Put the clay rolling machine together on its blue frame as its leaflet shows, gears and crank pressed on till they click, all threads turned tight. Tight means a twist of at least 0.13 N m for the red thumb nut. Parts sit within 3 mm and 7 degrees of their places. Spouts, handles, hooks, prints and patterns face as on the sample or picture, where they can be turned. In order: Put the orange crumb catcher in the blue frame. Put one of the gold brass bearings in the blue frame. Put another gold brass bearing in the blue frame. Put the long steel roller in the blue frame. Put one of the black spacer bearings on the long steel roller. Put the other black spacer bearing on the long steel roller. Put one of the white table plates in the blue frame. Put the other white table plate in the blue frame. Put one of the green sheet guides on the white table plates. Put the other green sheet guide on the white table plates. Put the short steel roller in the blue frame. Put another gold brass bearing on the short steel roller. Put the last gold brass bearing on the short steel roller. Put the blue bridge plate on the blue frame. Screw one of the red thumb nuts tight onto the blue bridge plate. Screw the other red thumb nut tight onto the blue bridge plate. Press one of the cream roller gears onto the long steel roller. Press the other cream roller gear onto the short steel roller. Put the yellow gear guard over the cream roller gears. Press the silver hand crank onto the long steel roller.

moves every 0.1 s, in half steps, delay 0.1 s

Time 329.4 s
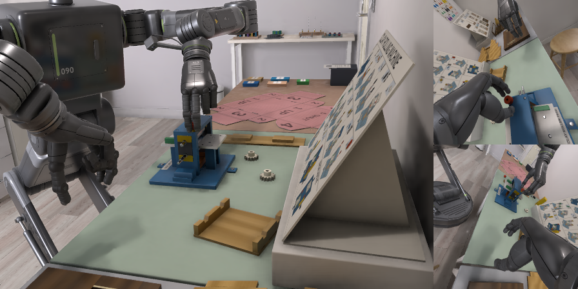C520 R444568399500600500551500586065t515507624i524587625m506586625r490540566l479539559e373519420 L484565466500600500497500600030t516475624i524431625m506431625r490460564l478461559e517515563

L500498503500498500500r500500502
L500498503500488500500
L498498501500474500500
L497498502500458500500
L498498504500442500500e491488469
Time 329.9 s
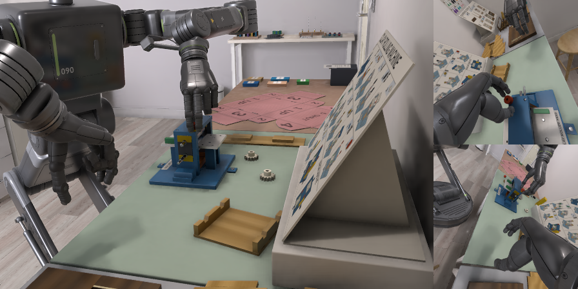C520 R444568399500600500551500586065t515507624i524587625m506586625r490540566l479539559e373519421 L484565467500600500478500598029t515475624i524431625m506431625r490460566l479461560e517515561

L500498503500430500500
L498496501500424500500
L497498502500428500500e479490440
L498498501500436500500
L500498503502452499500
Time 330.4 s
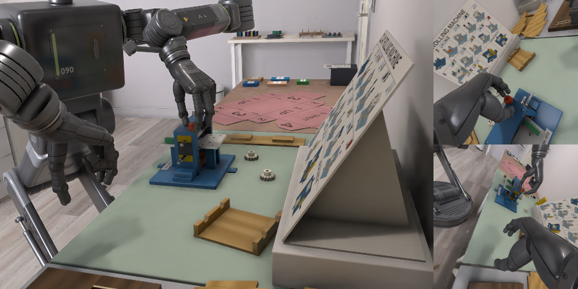C520 R444569399500600500551500586065t515507624i524587625m506586625r490540566l479539559e373518421 L484565467500600500423500564029t515475624i524431625m506431625r490460566l479461560e512512547

L500498503502468499500
L500498503500484500500
hold
hold
L500498503500500500500t500498500i500502500m500503500
Lt500496500i500504500m500505500
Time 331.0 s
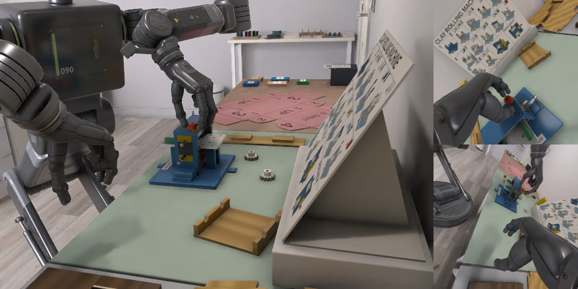C520 R444568399500600500551500586065t515507624i524587625m506586625r490540566l479539559e373518421 L484565467500600500414500552029t515475624i524431625m506431625r490460566l479461560e510512543

Li500504500m500505500
Lt500496500i500505500m500505500
Lt500497500i500505500m500505500
Lt500497500i500505500m500505500
Lt500497500i500501500m500505500
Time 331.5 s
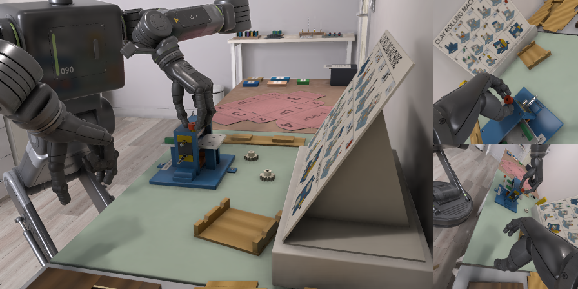C520 R444568399500600500551500586065t515507624i524587625m506586625r490540566l479539559e373518421 L484565467500600500414500552017t515470624i524437626m506439625r490460566l479461560e510512543

Lt500497500i500499500m500501500
Lt500495499i499504499m500503499
Lt501482493i498512496m500509495r500500497l500500498
L500500503t502475490i498516495m499514493l501500497
Li498514495r500500497
Li497514495r500500497l501499497
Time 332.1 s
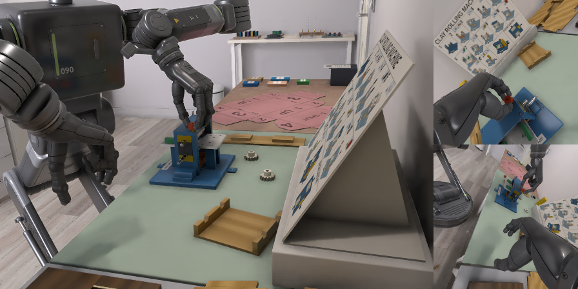C520 R444568399500600500551500586065t515507624i524587625m506586625r490540566l479539559e373518421 L484565467500600500414500552011t515467624i525440625m506442624r490460563l479461557e510512543

Lt503476491m500511495r500500497
Lt503476490i497514495r500500497l500500498
L500498503500506500500t503474489i497515494r500500497l500500498
L500498503500536500500
L500498503500570500500m499512494r500499497l500499498e525504557
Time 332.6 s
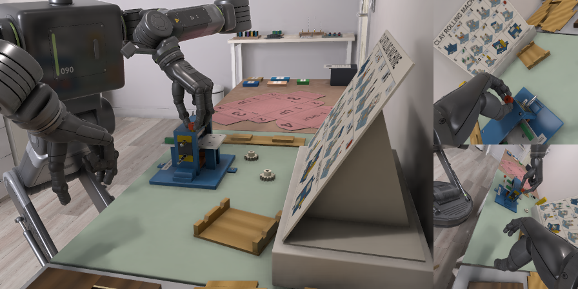C520 R444568399500600500551500586065t515507624i524587625m506586625r490540566l479539559e373518421 L484565467500600500421500561011t516467624i523439625m506442625r490460559l479460554e512513546

L500498503500586500500t502471487i498518493m499514493l500499498
L498498501498588501500t501468485i498520492m499515492e522506567
L498498501498590501500t498467484i497522491m500513493r499499499l500499499
L498498501498582501500t496468484l500499499
L497496500498552501500t495469485m501510495r499499499
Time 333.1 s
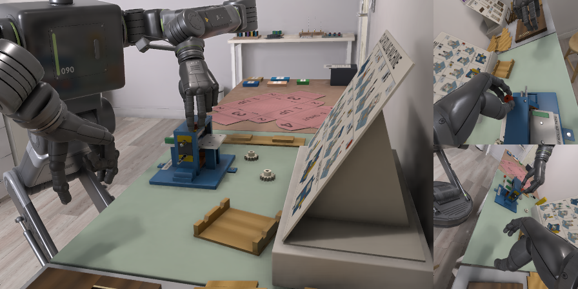C520 R444568399500600500551500586065t515507624i524587625m506586625r490540566l479539559e373518421 L485566467500600500488500599007t524464623i525438626m505448623r490459557l478459551e517515562

hold
L493496501499504498500t490470485i496524490m500507496r500498499
L493496501
L493496501500502500500t488469485m500506496
Li492521491
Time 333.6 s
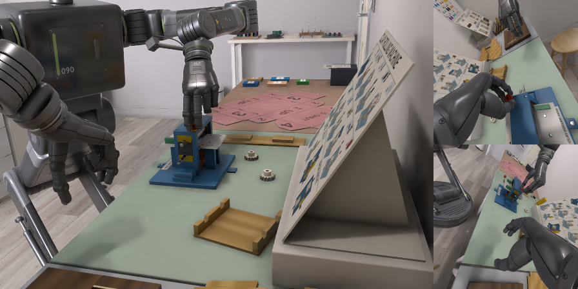C520 R444568399500600500551500586065t515507624i524587625m506586625r490540566l479539559e373518421 L485566467500600499496501600005t525464623i529440625m506448623r490457556l478458551e517515563

R498498501 Lt487470485i491520491
Lt494477490i493516494m500505497
Lt496492497i499507498m500502499
Lt500501500i503502500m500499500
Lt499502500i502500499m500498500
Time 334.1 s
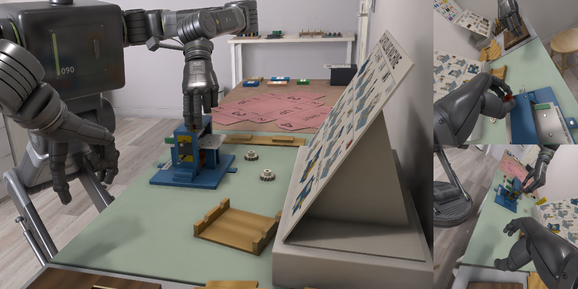C520 R444568399500600500551500586065t515507624i524587625m506586625r490540566l479539559e373518421 L485566467500600499497501600006t526465623i528438626m506449623r490457556l478458551e517515563

Lt499502500i501499499m500497500
Lt498502500i501498499m500496500
Lt497506501i500495500m501490501r500501501l500501501
Lt492511501i498493500m501482502r500501502
Lt492508501i496495500m501479502r500502506l501502505
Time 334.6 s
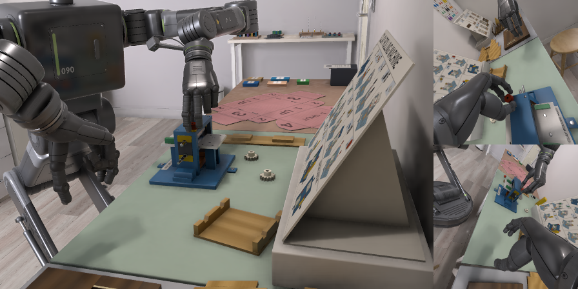C520 R444568399500600500551500586065t515507624i524587625m506586625r490540566l479539559e373518421 L485565467500600499497501600020t523472624i529433625m506440623r490458557l478459552e517515563

Lt493503501m501484502r500501504l501501504
Li497500500m500497501r500502507
L501498502t498499500m500504500r500501505l501501503
Li498500500m500505500
Lt499500500i499500500r500500502l500501503
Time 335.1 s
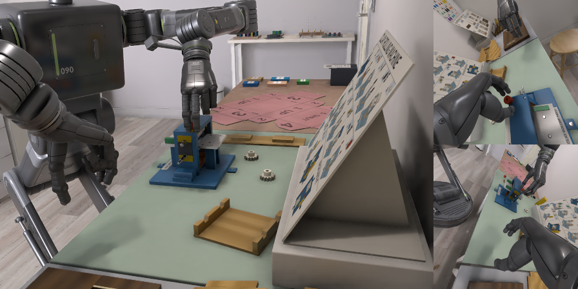C520 R444568399500600500551500586065t515507624i524587625m506586625r490540566l479539559e373518421 L484565466500600500497500600029t516475624i524431625m506430625r490460565l479461557e517515563

hold
L498498501500498500500
L500498503500488500500
L500498503500474500500
L497498502500456500500
L497498502500442500500e490488465
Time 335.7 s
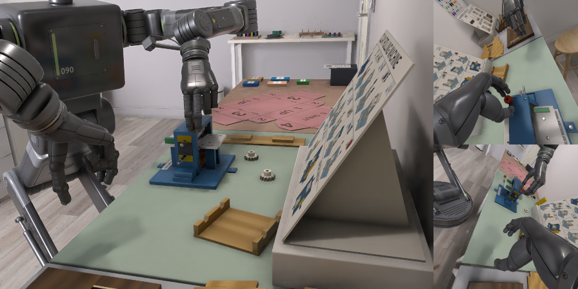C520 R444568399500600500551500586065t515507624i524587625m506586625r490540566l479539559e373518421 L484565467500600500483500598029t515475624i524431625m506431625r490460566l478461559e517515561

L500498503500432500500
L500498503500426500500
L497498502500428500500e479490440
L498498501502436499500
L500498503502452499500
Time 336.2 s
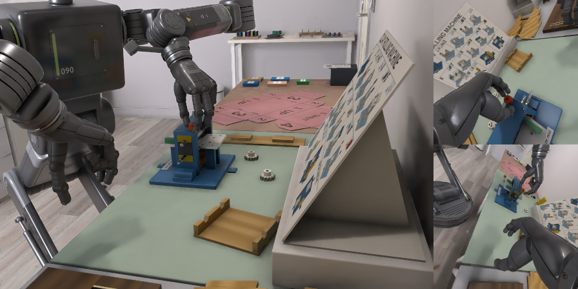C520 R444568399500600500551500586065t515507624i524587625m506586625r490540566l479539559e373518421 L484565467500600500427500569029t515475624i524431625m506431625r490460566l478461559e512512547

L500498503500466500500
L500498503
L500498503500496500500
hold
hold
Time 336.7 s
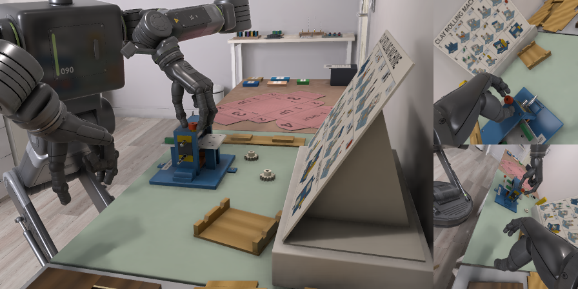C520 R444568399500600500551500586065t515507624i524587625m506586625r490540566l479539559e373518421 L484565467500600500414500552029t515475624i524431625m506431625r490460566l478461559e511512543

Lt500498500i500502500m500502500
Lt500496500i500504500m500505500
Lt500496500
Lt499496500i500504500m500505500
Lt499496500i500504500m500505500
Lt500496500i500504500m500505500
Lt500496500i500504500m500505500
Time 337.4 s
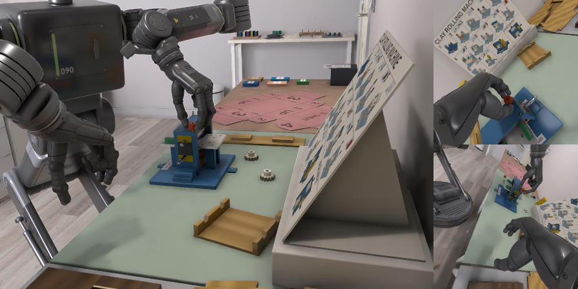C520 R444568399500600500551500586065t515507624i524587625m506586625r490540566l479539559e373518421 L484565467500600500415500552017t515469624i524437625m506438625r490460566l478461559e511512543

Lt500499500i499500500m500501500
Lt501490497i499504499m499505498r500500499
Lt502479492i498509496m499509495r500500497l501499498
Lt503472488i498514495m499513493
Lt503474489r500500497l501499497
Li498514495r500500497
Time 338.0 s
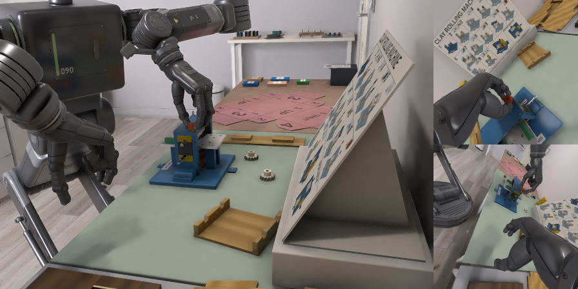C520 R444568399500600500551500586065t515507624i524587625m506586625r490540566l479539559e373518421 L484565467500600500415500552011t515466624i524438625m506441624r490460563l479460557e511512543

Lm500512495l500500498
Lr500500497l500500498
L501496502500506500500l500500498
L501496502500536500500r500499497l500499498
L501498502500570500500e523502555
L500498500500586500500t501474489m499511495r500499498l500499498
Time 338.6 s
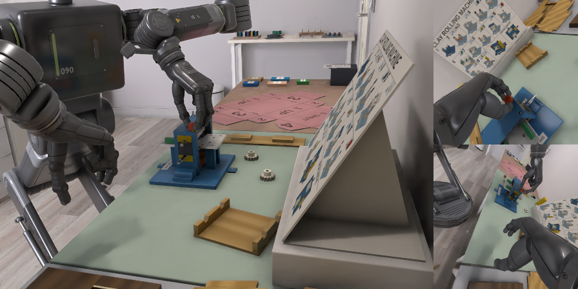C520 R444568399500600500551500586065t515507624i524587625m506586625r490540566l479539559e373519421 L484565467500600501425500566011t517466624i524439625m506442625r490460559l479460553e513512550

L500496500498588501500
L498498501498588501500t496474489i498515495m500508496r499499498e516510556
L497498500498582501500
L497496500497552500500t493475489i498516494m501505497r500499499l500499499
hold
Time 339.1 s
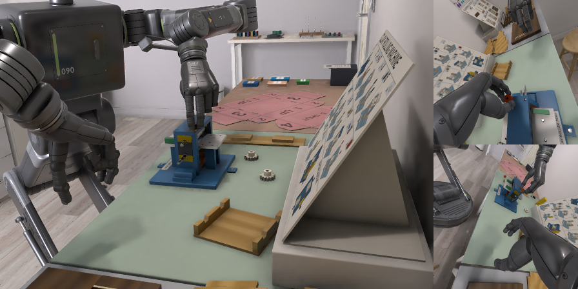C520 R444568399500600500551500586065t515507624i524587625m506586625r490540566l479539559e373519421 L485566467500600500492500600007t524465623i523437625m505447623r490458556l478459551e517515563

Lt488476490i498518494m500502499r500498499
L493494498500502500500
Lt486476490
hold
L494496499t494482493i498513496m500501499
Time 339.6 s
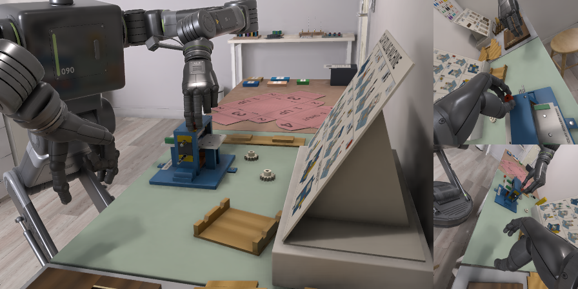C520 R444568399500600500551500586065t515507624i524587625m506586625r490540566l479539559e373519420 L485566467500600500496500600007t523465624i525437626m505448623r490457555l478458551e517515563

Lt496494498i499504499m500501500
Lt501500500i500499500m500499500
L494496499t500501500i500499500
Lt499501500i500498500m500497500
Lt499502500i500498500m500496500
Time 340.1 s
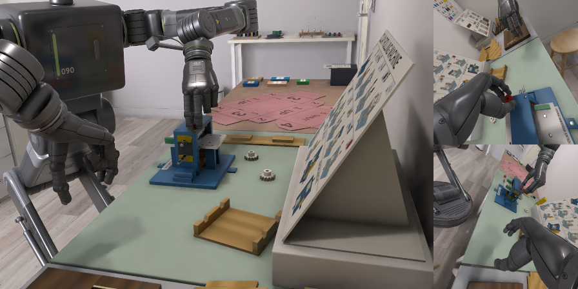C520 R444568399500600500551500586065t515507624i524587625m506586625r490540566l479539559e373519420 L485565467500600500496500600011t525467624i525435626m505447623r490457555l478458551e517515563

Lt497505500i500495500m500490501r500501501l500501501
Lt493509500i500495500m501483502r500503503
Lt493507500i499497499m501482502r500501505l501502505
Lt494504500m501491501r500501504l501501504
Lm501499500r500501506l501501506
